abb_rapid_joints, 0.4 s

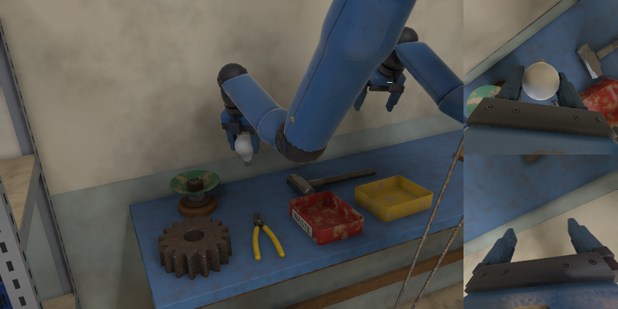R joints 0 18 103 0 -96 15, 614 -216 210, 42 1 -91, 24 96 12, 94. L joints 4 26 81 12 -95 134, 638 204 153, 23 -19 -96, -71 -71 -3, 59. Torso joints 771. Base. Camera -358 587 595, 87 -30 -40, -35 -93 -7
T_ROB_R: MoveAbsJ [0.1,18.3,102.5,0.4,-96.0,15.3], vmax, fine, tool0;
T_ROB_R: g_MoveTo 94.0;
T_ROB_L: MoveAbsJ [3.6,26.4,81.0,11.8,-94.6,133.6], vmax, fine, tool0;
T_ROB_L: g_MoveTo 58.7;
Set_torso [770.8];
Set_base [0.0,0.0,0.0];

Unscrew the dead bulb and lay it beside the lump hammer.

T_ROB_R: MoveAbsJ [0.1,18.2,102.5,0.1,-95.8,15.2], vmax, fine, tool0;
T_ROB_L: MoveAbsJ [-4.6,22.8,78.6,18.5,-79.8,135.1], vmax, fine, tool0;
T_ROB_L: g_MoveTo 55.4;
Set_base [0.1,0.2,0.0];
